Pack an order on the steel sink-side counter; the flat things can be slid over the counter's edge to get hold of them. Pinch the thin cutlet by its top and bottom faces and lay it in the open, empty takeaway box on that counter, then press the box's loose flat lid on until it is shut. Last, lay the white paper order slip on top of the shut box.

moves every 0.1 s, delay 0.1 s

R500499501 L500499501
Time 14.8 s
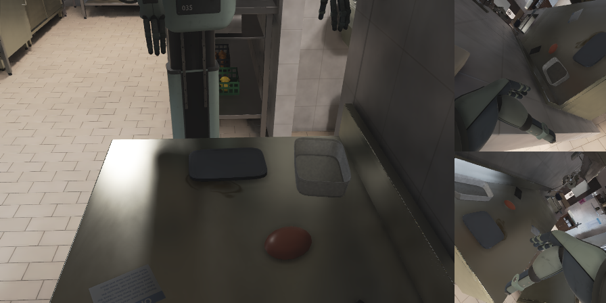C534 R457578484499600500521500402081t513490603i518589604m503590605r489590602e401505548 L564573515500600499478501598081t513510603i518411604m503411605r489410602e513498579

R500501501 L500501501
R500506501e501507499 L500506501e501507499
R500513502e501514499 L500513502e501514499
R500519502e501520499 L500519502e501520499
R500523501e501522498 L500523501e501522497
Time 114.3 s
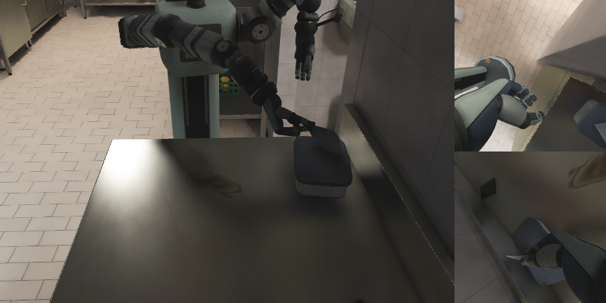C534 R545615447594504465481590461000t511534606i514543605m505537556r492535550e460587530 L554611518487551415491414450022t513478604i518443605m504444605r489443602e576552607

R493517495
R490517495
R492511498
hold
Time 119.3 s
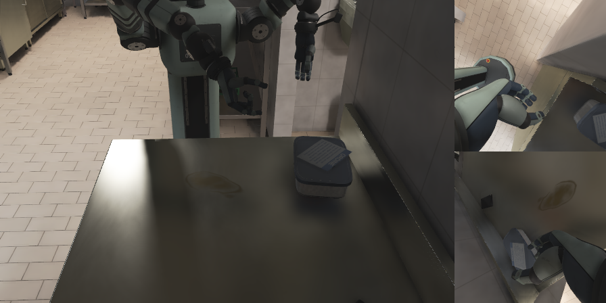C534 R516605463593504464481589460033t513508605i513571606m505537562r492533556e426556533 L554611518487551415491414450022t513478604i518443605m504444605r489443602e576552606

R499499501
hold
hold
hold
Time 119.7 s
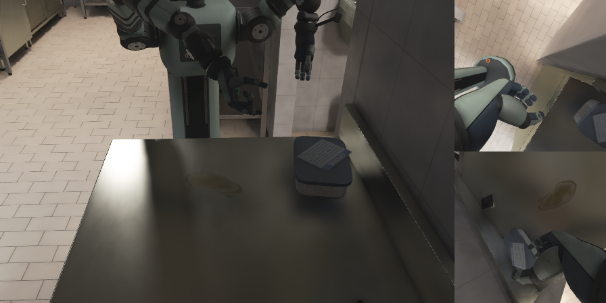C534 R516605463593504464481589460033t513508605i513571606m505537562r492533556e426556533 L554611518487551415491414450022t513478604i518443605m504444605r489443602e576552606

hold
hold
hold
hold
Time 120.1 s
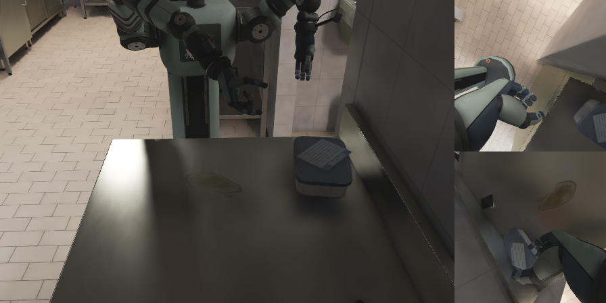C534 R516605463593504464481589460033t513508605i513571606m505537562r492533556e426556533 L554611518487551415491414450022t513478604i518443605m504444605r489443602e576552606

done
